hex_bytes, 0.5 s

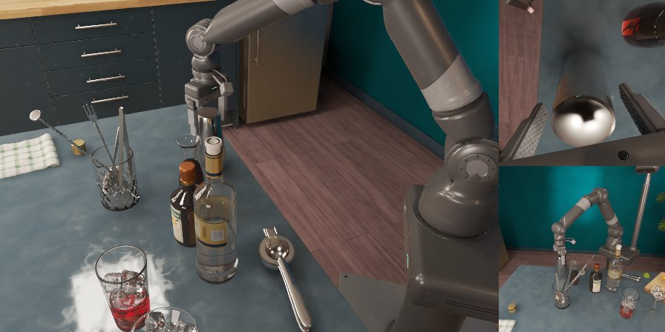R -91 554 962, 1 100 0, -65 0 -76, 92. Camera 689, 1 58 81, 100 -2 0

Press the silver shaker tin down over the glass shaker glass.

8078029CE80080080029E
